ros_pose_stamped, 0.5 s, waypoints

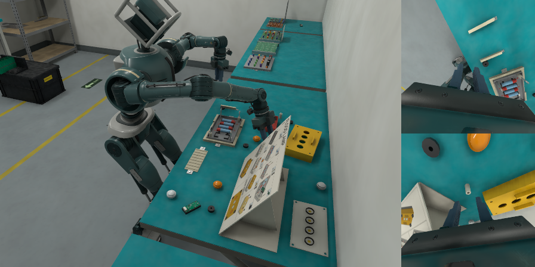R 619 -19 75, 39 -19 -90, 45 89 1, 36. L 272 378 150, 1 -1 -100, 79 -62 1, 24. Base. Camera 644 -1100 826, -25 78 -57, 95 32 2
right_pose: {position: {x: 0.6186, y: -0.0188, z: 0.0755}, orientation: {x: 0.228, y: 0.948, z: -0.046, w: 0.218}}
right_gripper: {position: 0.0361}
left_pose: {position: {x: 0.2718, y: 0.3777, z: 0.1502}, orientation: {x: 0.899, y: 0.437, z: 0.003, w: 0.006}}
left_gripper: {position: 0.0240}
base: {forward: 0.0000, left: 0.0000, turn_left: 0.000}

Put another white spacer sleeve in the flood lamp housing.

right_pose: {position: {x: 0.6284, y: -0.0192, z: 0.0326}, orientation: {x: 0.226, y: 0.948, z: -0.049, w: 0.219}}
left_pose: {position: {x: 0.2718, y: 0.3778, z: 0.1501}, orientation: {x: 0.899, y: 0.437, z: 0.003, w: 0.006}}
